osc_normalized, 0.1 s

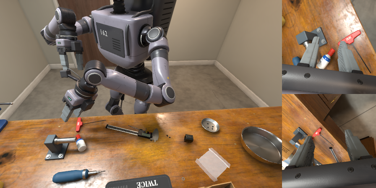R 407 45 188, 28 23 -93, -92 -21 -33, 64. L 538 220 113, 45 -36 -82, -89 -18 -41, 40. Camera 625 624 497, -59 -48 -65, -64 77 2

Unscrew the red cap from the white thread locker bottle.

[0.000, 0.000, 0.000, 0.000, 0.000, 0.000, -0.36, 0.012, 0.000, -0.019, 0.102, 0.038, -0.039, 0.04]
